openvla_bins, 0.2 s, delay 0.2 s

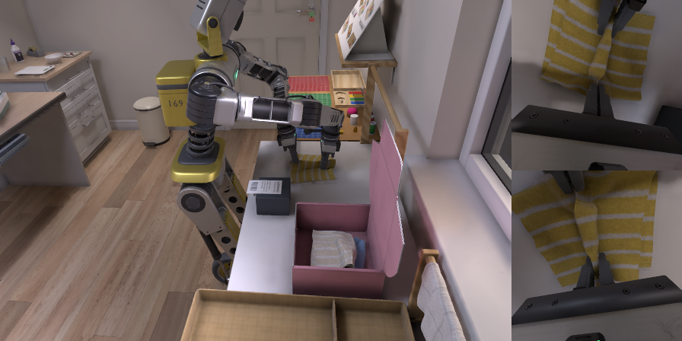R 263 -20 1448, -9 82 57, 11 -56 82, 9. L 155 -43 1444, 29 82 49, -11 53 -84, 2. Base. Camera 810, -6 -83 -55

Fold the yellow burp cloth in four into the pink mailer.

128 126 127 128 128 128 11 128 126 126 129 127 127 1 128 128 128
